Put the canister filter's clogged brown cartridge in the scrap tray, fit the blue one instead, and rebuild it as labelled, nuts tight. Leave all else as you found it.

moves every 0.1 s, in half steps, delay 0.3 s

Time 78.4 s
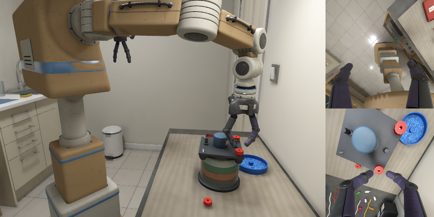C515 R560571403499600500599501515029t500477646i500522646e519481377 L443506533500600500567500426126t500575646i500426647e396432558

Rt500505500i500496500
Rt500505500i500495500
Rt500503499i500496499
Rt500509496i500486495
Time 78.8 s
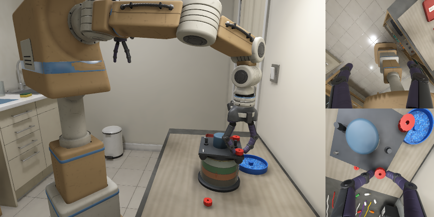C515 R560575402499600500599501515022t500481646i500520646e519482378 L444506533500600500567500426126t500575646i500426647e396432558

R497498501500496500500t500515493i500477490
R497498501500482500500t500517492i500475488
R496496500501464498500t500517493i500475489
R496496500501432498500
R496496500500402500500
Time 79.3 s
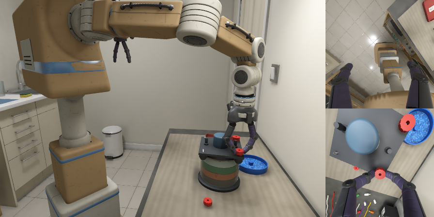C515 R560575402499600500598501518018t500483646i500518646e519482378 L444506533500600500567500426126t500575646i500426647e396432558

R497494501500388500500
R497494501501382498500
R496496500501382498500e506488507
R496496500499384497500
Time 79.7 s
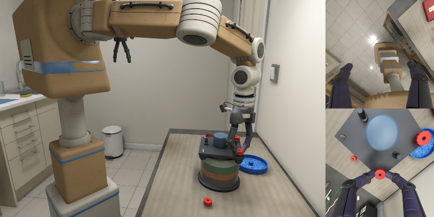C515 R560575402499600500573501568018t500483646i500518646e519481378 L444506533500600500567500426126t500575646i500426647e396432558

R496494500498384499500
R496494500500382500500
R496496500500384500500
R496494500501386498500
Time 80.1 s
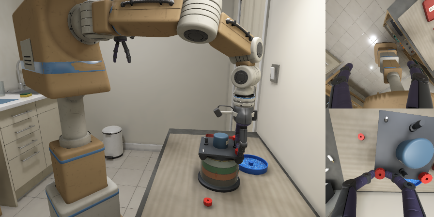C515 R560575402500600500495500600018t500483646i500517646e519479378 L444506533500600500567500426126t500575646i500426647e395432558

R496494500500384500500
R496496500500382500500
R496494500501382498500e502490505
R496494500501384498500
